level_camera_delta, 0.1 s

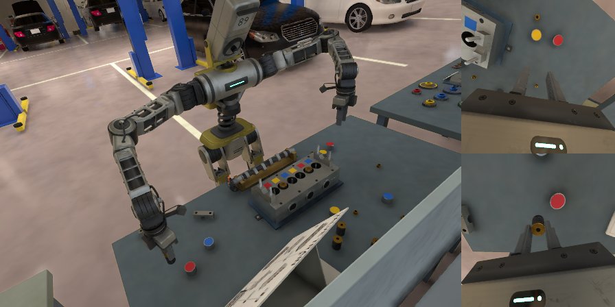R -289 669 455, 0 100 -1, 75 0 -67, 26. L 396 556 943, 0 100 0, 67 0 74, 34. Base. Camera 758, -8 57 82, 99 14 0

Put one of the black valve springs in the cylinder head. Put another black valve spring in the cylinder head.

R541477525501500500490 L500500500 B500500500
